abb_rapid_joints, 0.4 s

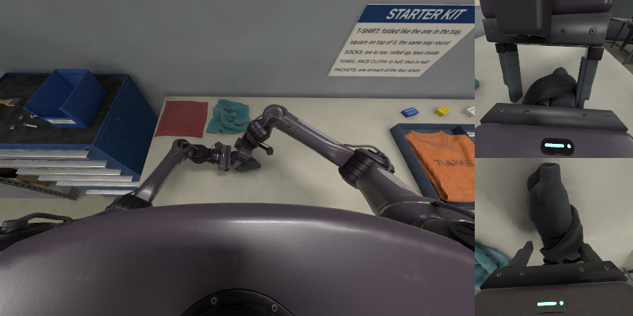R joints 45 24 -63 84 -71 -24 54, 452 0 67, -1 38 -93, -96 24 11, 86. L joints 17 16 -27 64 -70 6 170, 438 -33 52, 0 -94 -33, -100 1 -3, 12. Torso joints 844. Base. Head 0 63. Camera 119 0 715, 45 0 -89, 0 -100 0
T_ROB_R: MoveAbsJ [44.8,24.4,-62.9,83.7,-71.4,-24.0,54.4], vmax, fine, tool0;
T_ROB_R: g_MoveTo 86.2;
T_ROB_L: MoveAbsJ [17.3,15.7,-26.6,63.7,-69.6,6.4,170.1], vmax, fine, tool0;
T_ROB_L: g_MoveTo 12.4;
Set_torso [844.5];
Set_base [0.0,0.0,0.0];
Set_head [-0.1,63.0];

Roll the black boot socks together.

T_ROB_R: MoveAbsJ [44.9,24.6,-62.9,83.5,-71.2,-24.4,54.2], vmax, fine, tool0;
T_ROB_R: g_MoveTo 84.7;
T_ROB_L: MoveAbsJ [16.6,16.4,-26.0,64.9,-70.0,6.3,170.5], vmax, fine, tool0;
T_ROB_L: g_MoveTo 13.7;
Set_base [0.0,-0.1,0.0];
Set_head [0.0,63.0];
